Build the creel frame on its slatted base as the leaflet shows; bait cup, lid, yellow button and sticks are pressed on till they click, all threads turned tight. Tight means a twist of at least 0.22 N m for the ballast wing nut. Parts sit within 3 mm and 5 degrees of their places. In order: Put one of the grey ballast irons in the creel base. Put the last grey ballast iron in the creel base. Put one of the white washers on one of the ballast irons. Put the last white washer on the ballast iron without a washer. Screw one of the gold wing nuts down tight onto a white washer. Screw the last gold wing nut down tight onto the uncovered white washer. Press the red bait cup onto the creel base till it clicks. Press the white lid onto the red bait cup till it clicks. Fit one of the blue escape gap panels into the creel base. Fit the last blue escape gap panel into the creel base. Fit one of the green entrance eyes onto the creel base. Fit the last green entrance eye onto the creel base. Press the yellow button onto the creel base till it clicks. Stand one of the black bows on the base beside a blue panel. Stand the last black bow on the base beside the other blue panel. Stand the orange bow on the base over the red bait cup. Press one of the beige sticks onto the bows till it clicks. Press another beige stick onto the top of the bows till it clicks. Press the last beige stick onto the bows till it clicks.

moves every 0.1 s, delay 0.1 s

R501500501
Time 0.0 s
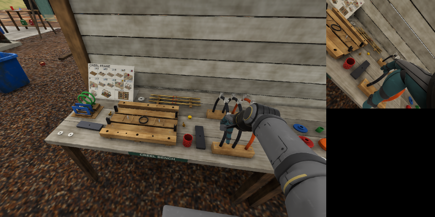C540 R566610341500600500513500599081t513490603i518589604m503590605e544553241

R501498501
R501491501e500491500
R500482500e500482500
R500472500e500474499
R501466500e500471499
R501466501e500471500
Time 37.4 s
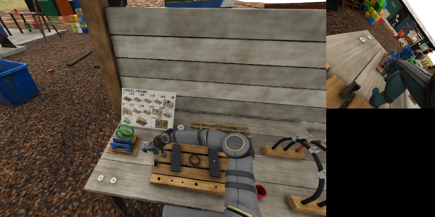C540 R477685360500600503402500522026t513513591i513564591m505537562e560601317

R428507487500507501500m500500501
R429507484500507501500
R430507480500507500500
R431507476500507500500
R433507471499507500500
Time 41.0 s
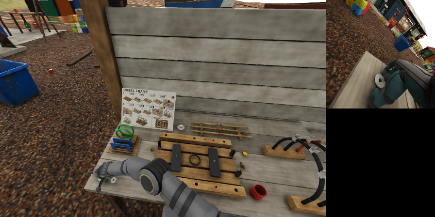C540 R412706333500600500410500545027t513512590i513566591m505537563e497614298

R501500500t500504500i500495500
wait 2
Rt501503500i501495500
Ri501495500
R501500500t500499500
Rt499496500i500495500
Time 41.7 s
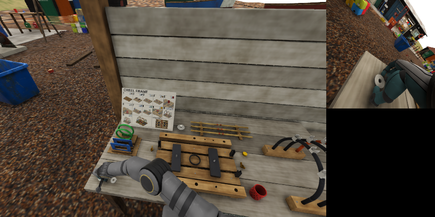C540 R412706333500600500410500545019t514517591i514559591m505537563e497614298

Rt500500499i500499500m500500499
R501500500t500504499i500498499m500500497
Rt501507499i500498499
R501501500i501496499m500500497
Ri501496500m500500497
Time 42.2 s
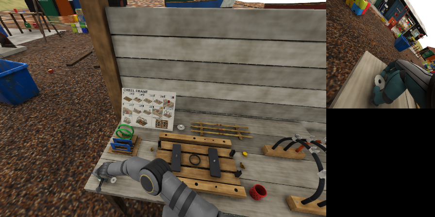C540 R412706333500600500410500545017t514518590i514558591m505537560e496614298

Ri501495499
R501500500t500504499m500500497
hold
hold
R501499500m500500498
R501496500
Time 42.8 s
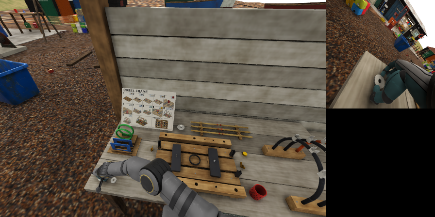C540 R412706333500600500410500545017t514519591i515558591m505537556e496614298

R501491500
R501480500m500500498
R502469501
R509455503500499500500t500501499i500496499m500501499
R521448506500497500500t500500499i500497499m500500501
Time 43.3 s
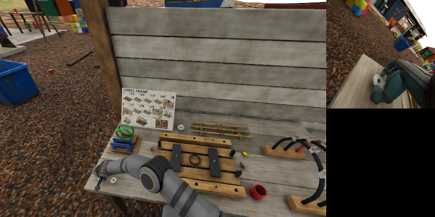C540 R413698333500600500410500544016t514519591i514558592m505537553e498607299

R539453510500495499500m500500502
R556465514500493499500m500499503
R568479517499491499500t500501500
R574488518499490500500t500502500i501496499m500500501
R576492519499490500500t500503499m500500499
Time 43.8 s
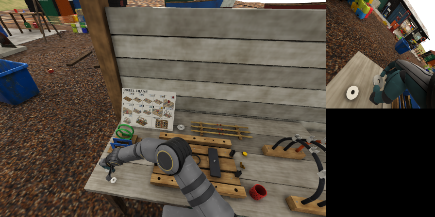C540 R432685338501600500407500537016t514518591i514558592m505537556e515590307

R576494519499490500500i501495498m500501498
R576494519500490500500t500504498
R576495519500490500500m500501498
R576494520500490500500
R576494520499490500500
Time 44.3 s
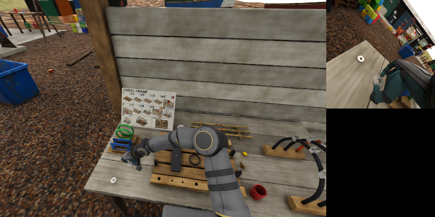C540 R461683345501600500403500524017t514519591i514558592m505538554e545590315

R576494520499490500500e583529497
R576494520499490500500
R577494520500490500500
R577494520500490500500
R577494520500490500500
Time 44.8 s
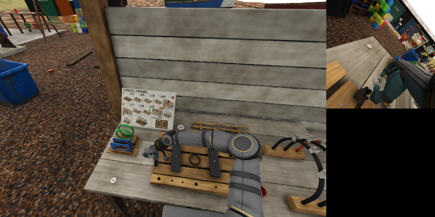C540 R491681353501600500401501511017t514519591i514558592m505538553e574601312

R576495519500490500500
R574497519500490500500
R570500518500491500500
R553510514500493500500
R534520508e508521497
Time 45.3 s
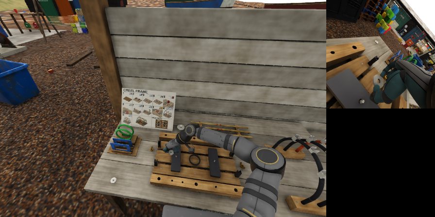C540 R518680360500600500400500498017t514519591i514558592m505538553e588608304

R516524504t499502499m500500499
R506522502t499500499i500496498m500499500
R502515500i500497498m500499502
R500509500m500499503
R500504500
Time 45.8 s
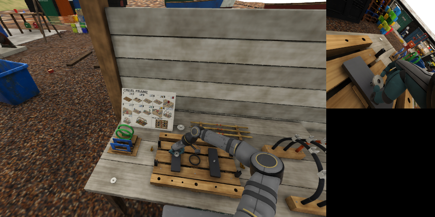C540 R522688361500600500400500497017t514518591i514558591m505537555e589614304

R500502500m500500502
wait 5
R500500500
hold
hold
R500501500
R500502501
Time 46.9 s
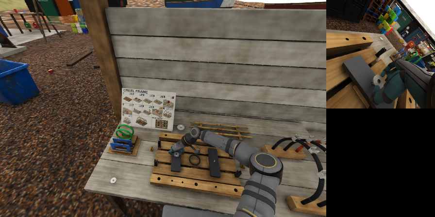C540 R522689361500600500400500497017t514518590i514558591m505537557e588614304

R500504501
R500505501
R500506500
R500507500
R500508500
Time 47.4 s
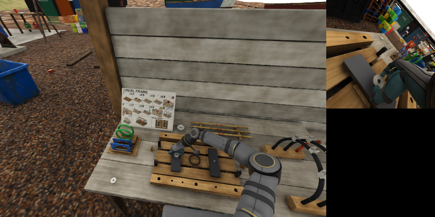C540 R522691362500600500400500497017t514518590i514558591m505537557e588615305

R500508500
R500500500
R500497500i500498500
hold
hold
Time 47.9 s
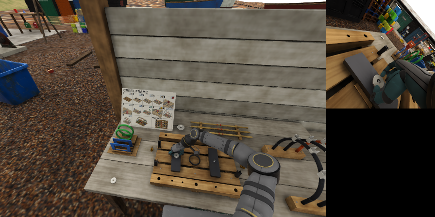C540 R522692362500600500400501497017t513518590i514557591m505537557e588616305

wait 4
R501500500
R501502500
R501504500
R501506500
R500507500
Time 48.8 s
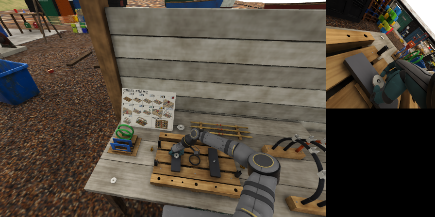C540 R522693362500600500400500497017t513518590i514557591m505537557e588616305

R500508500
R500507500
hold
Rt500502500i500497499
hold
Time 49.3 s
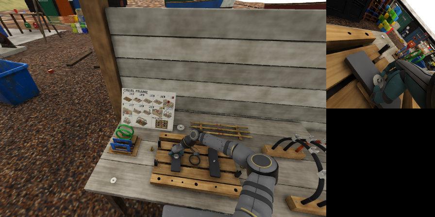C540 R522695362500600500400500497017t513518590i514557591m505537557e587617305

Rt501503499i501496499
R500500500t501503499i501495499m500500499
Rm500500498
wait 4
R500500499500499500500t500502499i500497499
Rt500501500i500499500
Rt500499500i500501500
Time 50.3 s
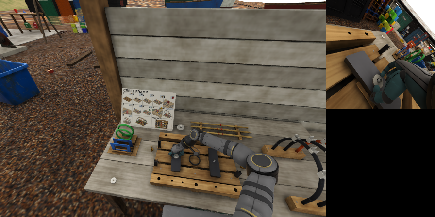C540 R522694362501600500400501496016t514519591i514557592m505537555e587617305

Rt500498500i500502500
R500501500t500497500i500503500
R501498500t500496500i500503500
R500486501t498494500i499508500m500500502
R496474500t499496500m500500505
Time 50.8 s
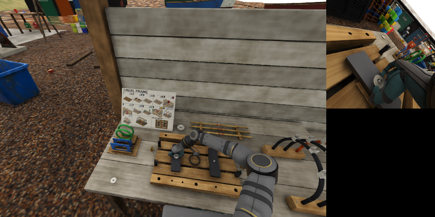C540 R522695362501600500400501496021t514515591i514561592m505537555e587617305

R476474500i499505500m500500505
R454482498m500500505
R434494498
R425500497m500500502
R422503497e454503526
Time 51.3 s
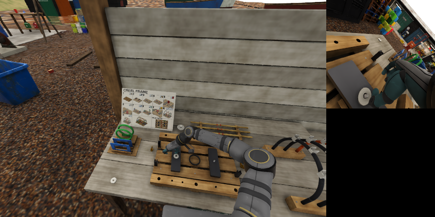C540 R508688361501600500400501496027t513512591i513566592m505537561e579612311

R421504495m500500501
R421504491500500501500
R422505486
R424504480
R426505475
